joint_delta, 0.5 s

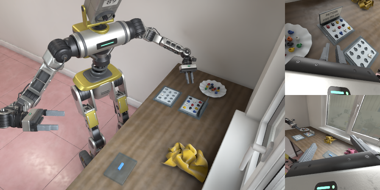R joints -10 37 47 103 -57 89 -81, 355 -376 1095, 54 84 -7, 80 -48 36, 110. L joints -45 43 40 80 -63 58 -90, 261 540 818, 71 -35 -61, -44 -90 0, 21. Torso joints 455. Base. Camera 1053 -510 1821, -58 47 -67, 60 80 4

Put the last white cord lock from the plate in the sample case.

R500500500500500500500500 L619561429343509372586500 B500500500
